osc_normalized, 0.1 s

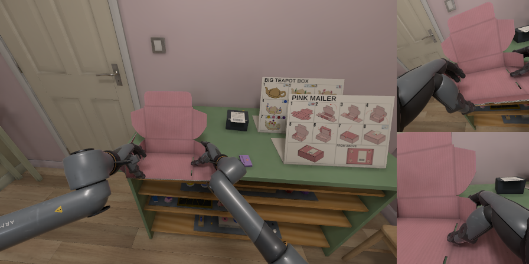R 676 -14 824, 37 66 -66, 93 -25 27, 71, tips 25 6 124, 28 94 125, 6 91 125, -16 88 121. L 540 182 911, 26 -29 -92, -95 -24 -19, 66, tips 17 -6 124, 27 -88 125, 6 -88 124, -16 -88 121. Base. Camera 136 -3 1323, 82 -2 -57, -3 -100 0

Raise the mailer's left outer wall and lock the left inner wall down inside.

[0.000, 0.000, 0.000, 0.000, 0.000, 0.000, -0.57, 0.000, 0.000, 0.000, 0.000, 0.000, 0.000, 0.000, 0.000, 0.000, 0.000, 0.000, 0.000, -0.026, 0.043, -0.018, -0.042, -0.078, 0.073, -0.38, 0.000, 0.000, 0.000, 0.000, 0.000, 0.000, 0.000, 0.000, 0.000, 0.000, 0.000, 0.000, 0.000, 0.000, 0.000]
